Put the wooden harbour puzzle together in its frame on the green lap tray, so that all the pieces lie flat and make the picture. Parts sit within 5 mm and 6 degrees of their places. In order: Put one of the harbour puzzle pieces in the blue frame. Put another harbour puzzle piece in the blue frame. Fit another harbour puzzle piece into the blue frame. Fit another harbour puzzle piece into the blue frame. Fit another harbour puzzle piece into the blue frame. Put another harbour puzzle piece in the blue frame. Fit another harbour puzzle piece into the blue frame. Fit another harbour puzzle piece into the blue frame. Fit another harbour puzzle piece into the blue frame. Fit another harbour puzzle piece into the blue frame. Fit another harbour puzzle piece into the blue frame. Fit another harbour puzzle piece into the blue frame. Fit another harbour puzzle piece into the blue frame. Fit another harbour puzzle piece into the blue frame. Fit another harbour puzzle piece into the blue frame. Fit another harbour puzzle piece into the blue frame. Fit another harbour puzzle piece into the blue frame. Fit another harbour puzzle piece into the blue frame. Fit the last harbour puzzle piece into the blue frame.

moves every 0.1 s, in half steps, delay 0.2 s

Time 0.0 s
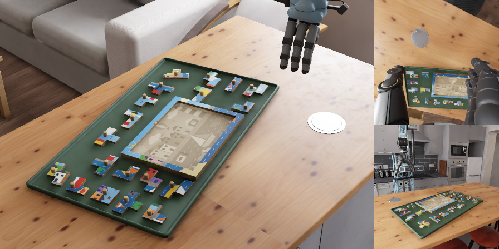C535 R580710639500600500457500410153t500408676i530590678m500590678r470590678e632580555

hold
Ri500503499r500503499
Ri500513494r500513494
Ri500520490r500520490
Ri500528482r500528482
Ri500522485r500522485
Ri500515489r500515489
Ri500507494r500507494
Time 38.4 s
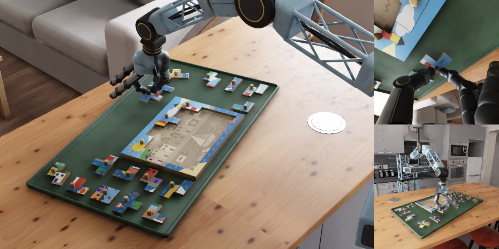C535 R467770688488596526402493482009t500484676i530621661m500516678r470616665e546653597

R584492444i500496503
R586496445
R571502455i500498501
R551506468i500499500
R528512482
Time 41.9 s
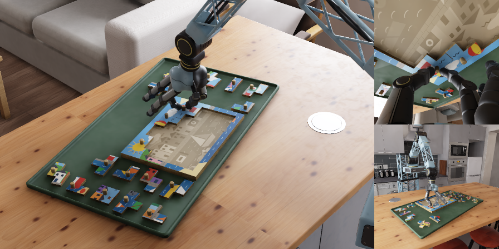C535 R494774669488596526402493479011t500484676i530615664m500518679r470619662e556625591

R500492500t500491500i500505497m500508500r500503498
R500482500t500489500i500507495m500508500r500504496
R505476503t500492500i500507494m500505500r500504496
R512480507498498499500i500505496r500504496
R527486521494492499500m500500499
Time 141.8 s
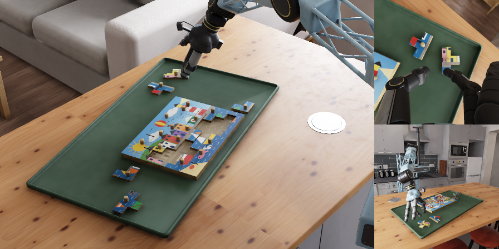C535 R495769721454588511515495599032t500471676i530622659m500527679r470625657e568659617

R496502514503520502500
R499502506502510501500
R499500502503504499500
hold
hold
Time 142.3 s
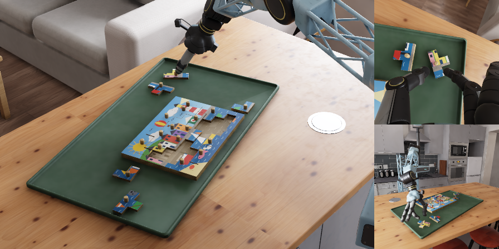C535 R493770726456587523538495592032t500471676i530622659m500527679r470625657e564659614

hold
hold
R491508504t500504500i500502498m500495500
R479516508t500506500m500494500
R475526510m500494500
R478526510t500506500i500503497m500494500
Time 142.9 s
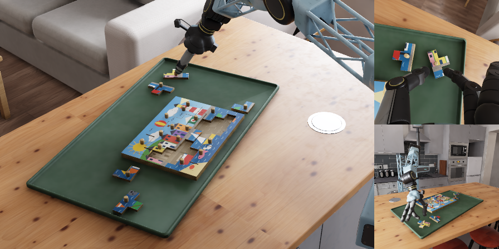C535 R492770726456587524538494592031t500472676i530622659m500526679r470625657e563660614

R487522506t500505500m500494500
R492516502501500503500t500505500m500494500
R496508502t500505500m500493500
Rt500505500m500493499
Rt500505500m500493499
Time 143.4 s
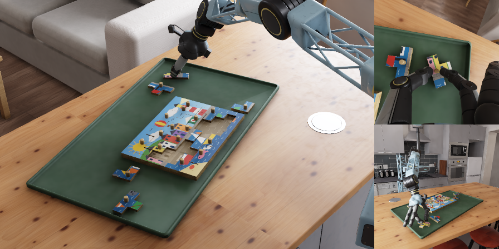C535 R487777728456587524538494592014t500480676i530621660m500517679r470625657e562670615

Rt500502499i500503497m500496498r500498501
Ri500501499r500496503
Ri500500499r500494505
Ri500500499
Ri500501499r500496504
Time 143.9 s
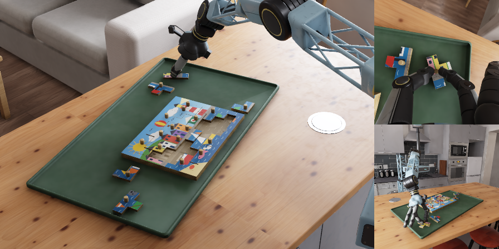C535 R487777728456586524538494592009t500482676i530620661m500514679r470622659e562671615

R501498498
R500486500r500497502
R499472497r500501499
R499462490500502500500
R499462478i500503497r500499500
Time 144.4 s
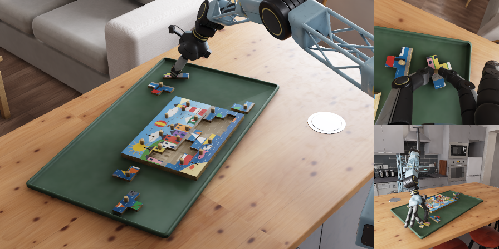C535 R487776728455586524538494592009t500482676i530616664m500513678r470617664e562670615

R497470456500504500500
R496482431501506498500
R492490408499510497500e471408444
R492496391498512499500e472408440
R493500380498512499500
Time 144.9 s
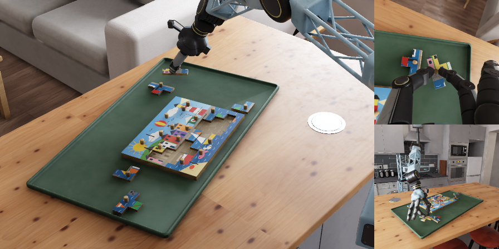C535 R487769720456586526541494591009t500482676i530614666m500513678r470615664e560653610

R494500374498512499500
R493500368499512497500
R491500367499514497500
R490500369498514499500
R492500370498512499500
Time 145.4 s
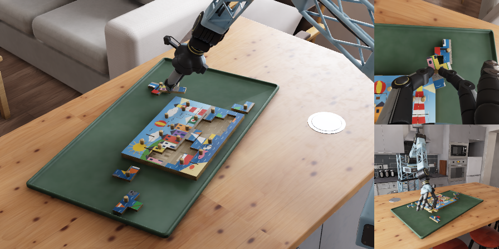C535 R485768689459586531551494586009t500482676i530614666m500513678r470615664e556630594

R494500371498512499500
R493500368498514499500
R491502367498514499500
R492502370498512499500
R492502370498512499500
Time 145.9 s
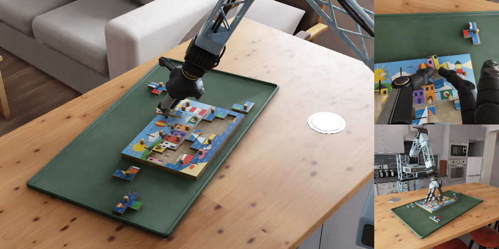C535 R483768654463586536562494579009t500482676i530614666m500513678r470615664e557615583

R491500372498512499500e486476454
R493502383498512499500e484482454
R496502401500510500500
R498504428500508500500
R498508451
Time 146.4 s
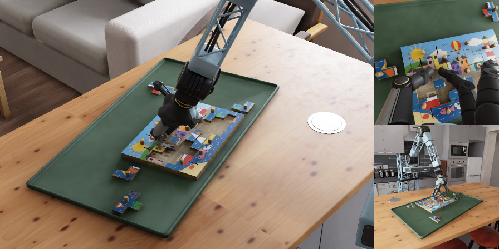C535 R481768621468586539570494571009t500482676i530614666m500513678r470615664e555608572

R496514472498502499500
R500518486498502499500
R500514496
R500508500
hold
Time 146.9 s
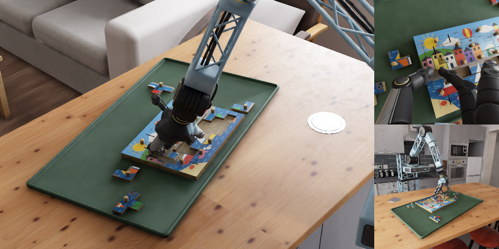C535 R480771608470586540573494568009t500482676i530614666m500513678r470615664e552608568

hold
R500500500
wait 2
R500502500502498501500
R499504502
R501508503
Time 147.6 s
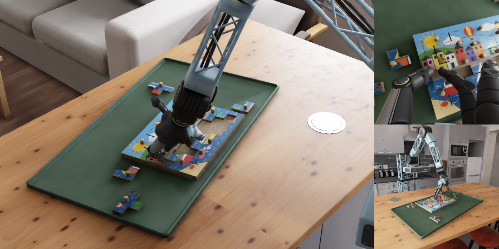C535 R480772608470586540573494568009t500482676i530614666m500513678r470615664e551609569

R500512500
R499512497
R497508498
R498506499
R500506500
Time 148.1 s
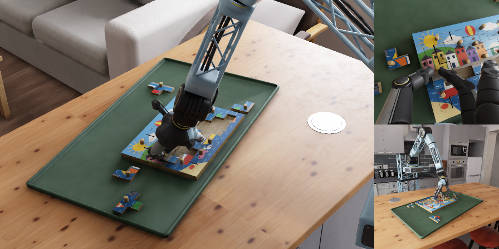C535 R480774609469586541573494568009t500482676i530614666m500513678r470615664e551611571

hold
hold
R500504500
R500504500500500500500
hold
hold
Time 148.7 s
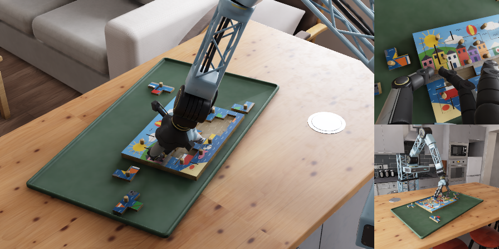C535 R479775608469586541573494568009t500482676i530614666m500514678r470615664e551612572

R502502501i500505496m500497499
R502500501t500501500i500502499m500499500
Rt500499500i500501500m500501500
hold
Rt500499500i500499501m500501500
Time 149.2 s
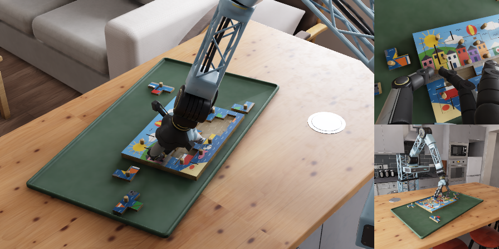C535 R479775608469586540573494568009t500482676i530615665m500514679r470615664e551611572

Rt500498500m500501500
Rt500496500m500503500
R500494500t500491500i500504497m500508499r500503498
R500484500t500486500i500507494m500510499r500506496
R496480495499500497500t500490500i500508493r500507495
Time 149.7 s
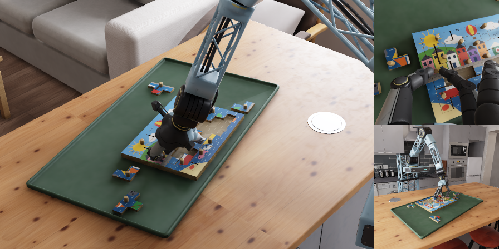C535 R480775608469586541573494568014t500480676i530614666m500517679r470615664e551611572

R488484485494502494500t500496500r500506495
R478490479493502493500t500501500i500508493e481492459
R474490477493504493500i500508493e489496479
R476490478492504490500e502504508
R470492472489504488500r500501499e513514539
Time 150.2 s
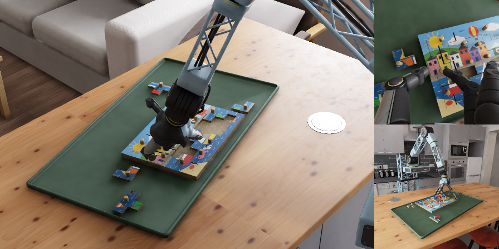C535 R476771605472588538573494568032t500471676i530620662m500526678r470623658e549608565

R467496465485504486500e518524558
R466496464485504486500e512530557
R462496462485506486500
R454498452482506484500
R453500451479506485500
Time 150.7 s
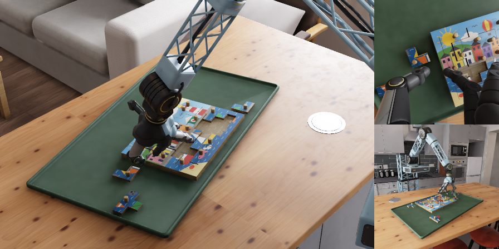C535 R469769597484594529576493565032t500472676i530624658m500526678r470624657e551612573

R462502462482504487500
R477502476488504493500
R488504485493502496500
R494504494
R498504499
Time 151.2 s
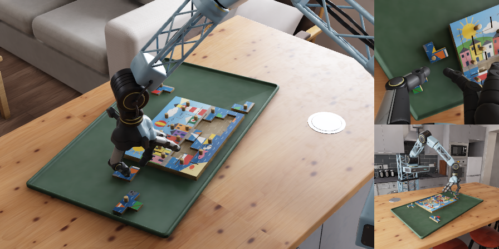C535 R459770587496599516578493562032t500472676i530624658m500526678r470625657e548624581

hold
hold
R500500500
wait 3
R492508509t500502500i500501499m500498500
R482518517t500505500m500495500
R476526523
